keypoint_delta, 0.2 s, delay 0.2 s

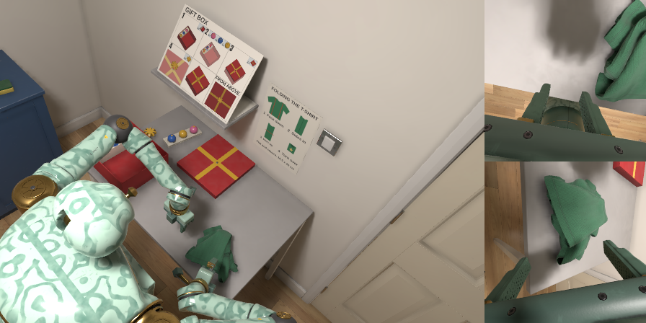R 81 1222 466, 27 74 62, 29 -67 68, 110. L -46 1214 654, -1 100 -1, 75 0 -66, 45. Base. Camera 2097, 13 77 63, 99 -16 0

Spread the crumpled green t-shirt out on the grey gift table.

R500500500 L518518488506501498499501504 B500500500
